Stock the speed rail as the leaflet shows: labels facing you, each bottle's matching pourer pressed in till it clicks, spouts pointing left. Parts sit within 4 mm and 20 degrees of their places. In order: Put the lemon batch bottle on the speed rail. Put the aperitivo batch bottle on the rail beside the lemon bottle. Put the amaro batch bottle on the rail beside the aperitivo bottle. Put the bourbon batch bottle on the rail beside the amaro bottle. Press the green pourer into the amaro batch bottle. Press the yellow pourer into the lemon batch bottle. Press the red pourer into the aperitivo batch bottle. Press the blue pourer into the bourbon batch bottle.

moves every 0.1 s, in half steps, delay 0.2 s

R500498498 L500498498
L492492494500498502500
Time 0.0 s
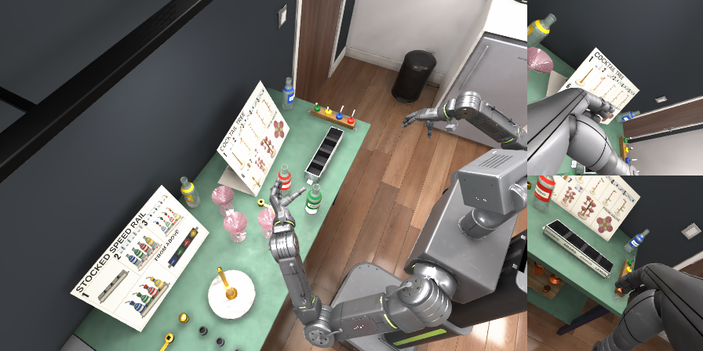C557 R642734454500600500418500558081t513490603i518589604m503590605r489590602l476588586e722723414 L515709379557492582574461445081t513510603i518411604m503411605r489410602l476412586e537758286

L481482487502494506500
L459464478503486514500
L436446467503480520500
L416430458503474528500
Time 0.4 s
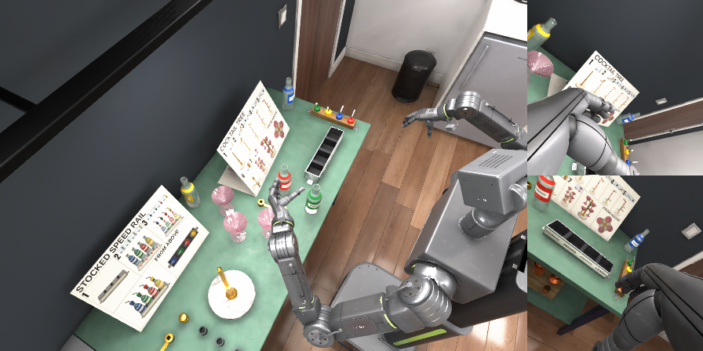C557 R642734454500600500418500558081t513490603i518589604m503590605r489590602l476588586e722723414 L512707378555493583576463447081t513510603i518411604m503411605r489410602l476412586e536757285

L402418451502470532500
L397412449500466534500
L393410446500466536500
L397412449498466534500
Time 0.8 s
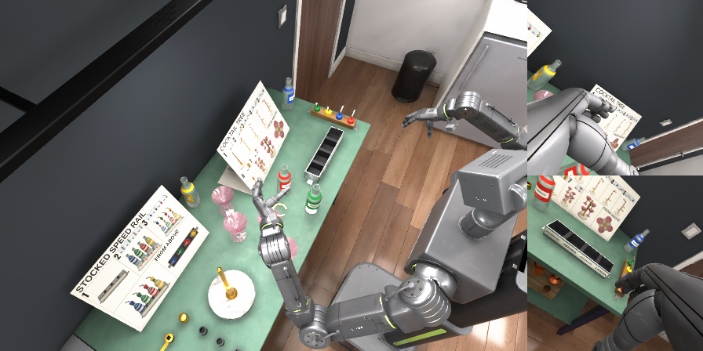C557 R642734454500600500418500558081t513490603i518589604m503590605r489590602l476588586e722723414 L500697372545499589587475457081t513510603i518411604m503411605r489410602l476412586e532751284

L404418451496468534500
L420432460497472528500
L440448469497478522500
L461466480497486514500
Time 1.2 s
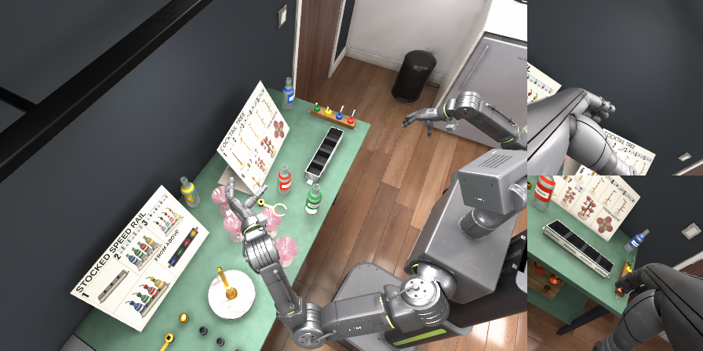C557 R642733454500600500418500558081t513490603i518589604m503590605r489590602l476588586e722723414 L481683364526508596597494475081t513510603i518411604m503410605r489410602l476412586e525739283

R502500498 L479480489
L492492494
hold
hold
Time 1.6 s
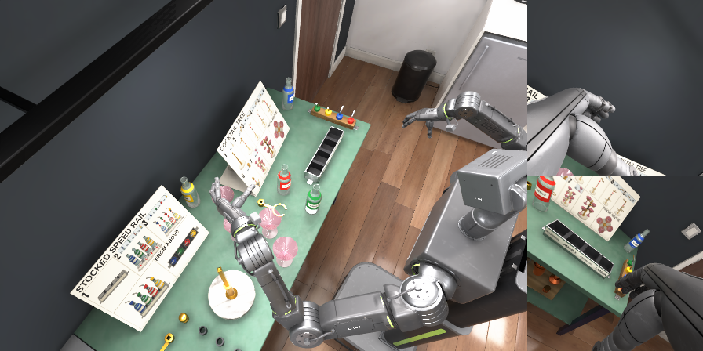C557 R642734454500600500418500558081t513490603i518589604m503590605r489590602l476588586e722723414 L475679362519511597598500481081t513510603i518411604m503410605r489410602l476412586e523735283

hold
hold
hold
L502498498
L502498496
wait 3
L502498498
B502505501
B506514502
B510525504
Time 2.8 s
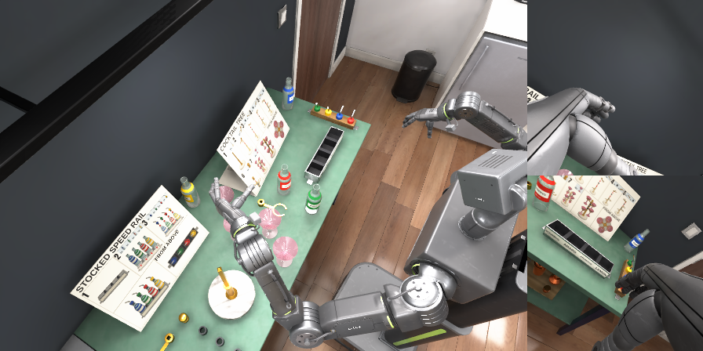C557 R642734454500600500418500558081t513490603i518589604m503590605r489590602l476588586e722723414 L475679362519511598598500481081t513510603i518411604m503410605r489410602l476412586e523735283

B513534506
B516542507
B519549508
R502498498 B521555509
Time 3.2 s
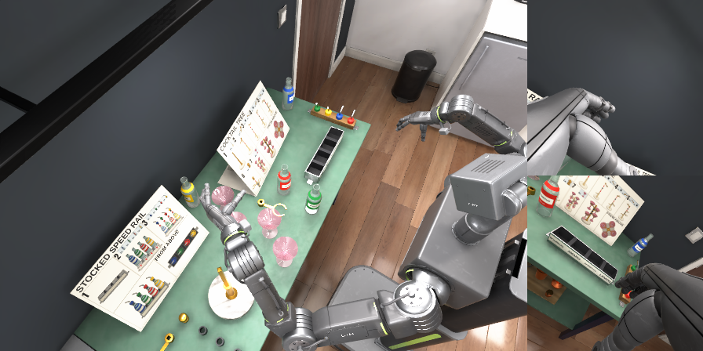C557 R630734447500600500418500557081t513490603i518589604m503590605r489590602l476588586e708723408 L465679353518511598598500482081t513510603i518411604m503410605r489410602l476412586e512735273

B523559510
B524563511
B525565511
B525565511
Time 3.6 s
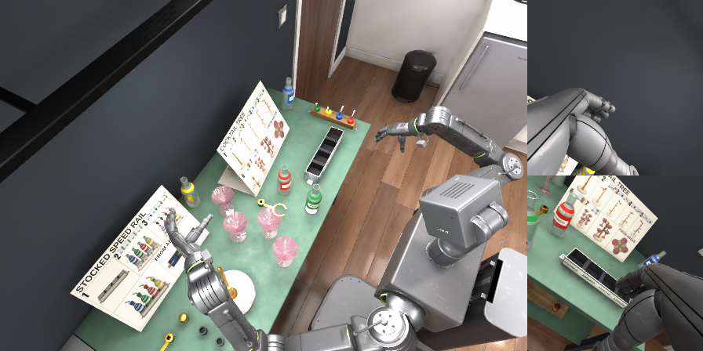C557 R609734435500600500416500555081t513490603i518589604m503590605r489590602l476588586e691723398 L446679337515511598599500484081t513510603i518411604m503410605r489410602l476412586e497735260

B525563511
B524561511
B522557510
B520551509
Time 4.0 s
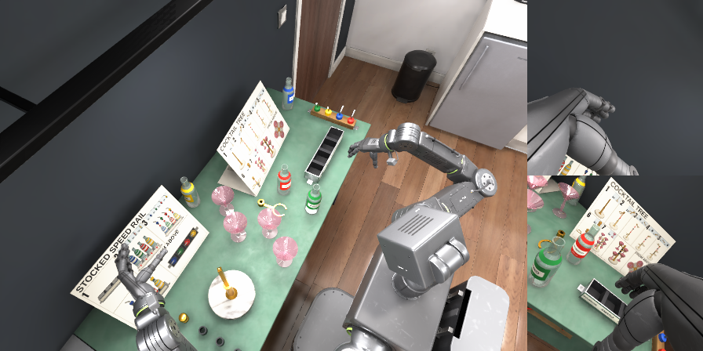C557 R577733415500600500414500552081t513490603i518589604m503590605r489590602l476588586e658723380 L418679311512511599599500488081t513510603i518411604m503410605r489410602l476412586e469735234

B517544507
B514536506
B511528505
B507518503
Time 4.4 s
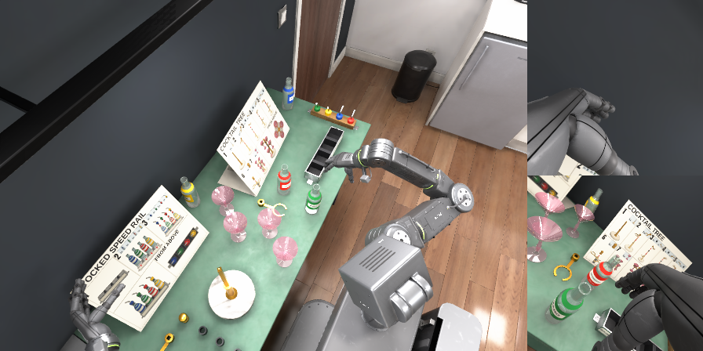C557 R556733401500600500413500550081t513490603i518589604m503590605r489590602l476588586e639723369 L399679293510511599600500490081t513510603i518411604m503410605r489410602l476412586e454735218

B503508501
hold
hold
hold
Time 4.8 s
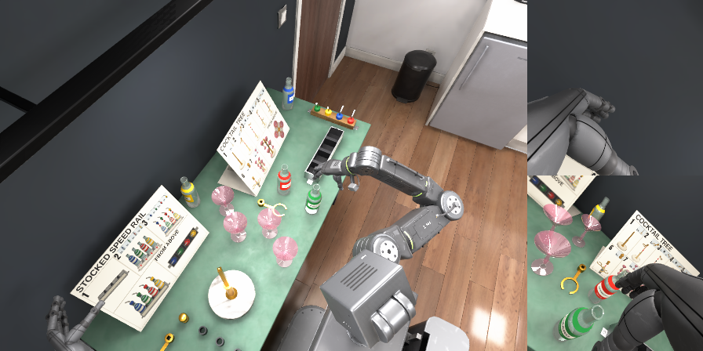C557 R550733396500600500413500549081t513490603i518589604m503590605r489590602l476588586e635723366 L394679287509511599600500491081t513510603i518411604m503410605r489410602l476412586e450735215

hold
hold
L500500496
hold
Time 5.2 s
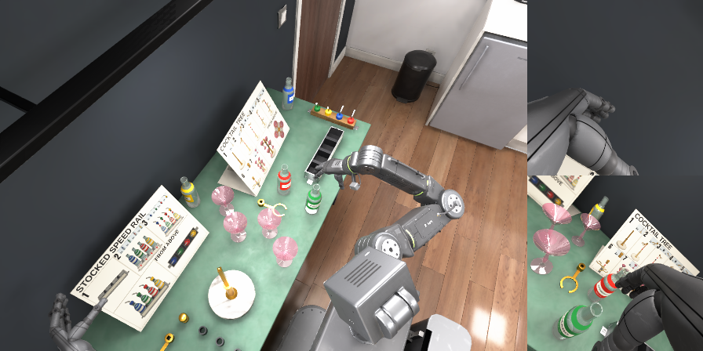C557 R551734397500600500413500549081t513490603i518589604m503590605r489590602l476588586e635723366 L395679288509511599600500491081t513510603i518411604m503410605r489410602l476412586e451735215

hold
hold
hold
hold
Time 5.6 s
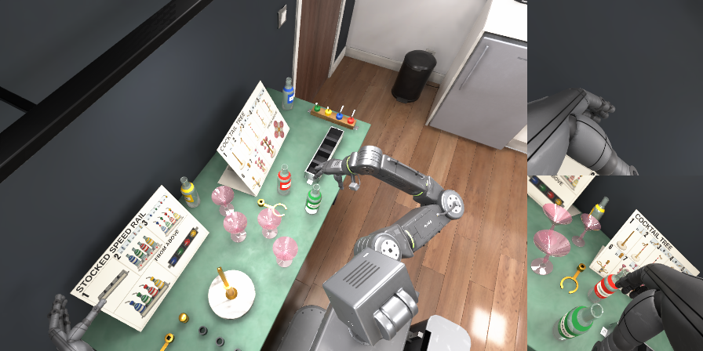C557 R550734397500600500413500549081t513490603i518589604m503590605r489590602l476588586e635723366 L395679288509511599600500491081t513510603i518411604m503410605r489410602l476412586e451735215

R494500498498500504500
R474500497491498512500
R440500493479496527500
R400496489462494542500e464512544
R365488485447496555500e451516558
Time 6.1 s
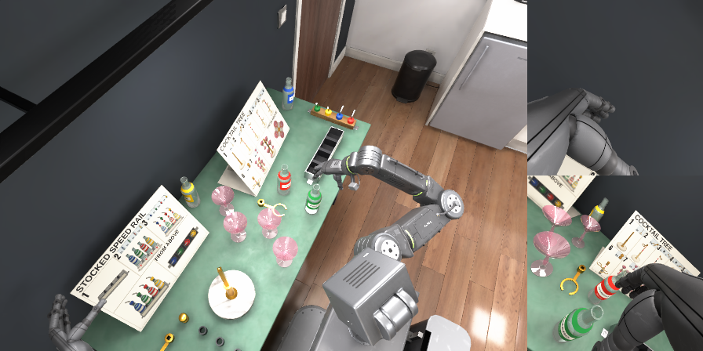C557 R548734397497600497413498548081t513490603i518589604m503590605r489590602l476588586e634723367 L395679288509511599600500491081t513510603i518411604m503410605r489410602l476412586e451735215

R341478486433500565500e434512569
R328468491420506568500e428502572
R330462503414516566500e422492572
R341460520411524559500e420480568
